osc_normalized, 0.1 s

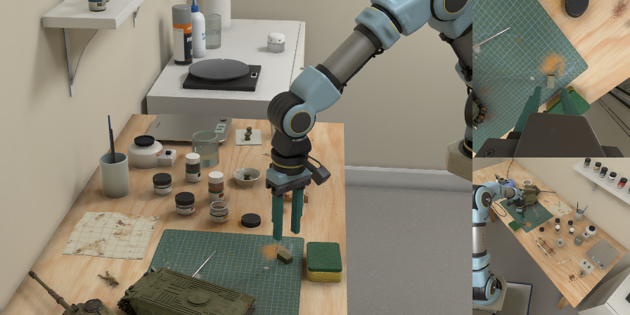R 717 -202 73, 1 0 -100, -100 4 -1, 34. Camera 1531 694 822, -55 -71 -44, -79 61 -1

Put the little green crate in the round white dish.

[0.006, -0.004, -0.073, 0.000, 0.000, 0.000, 0.16]
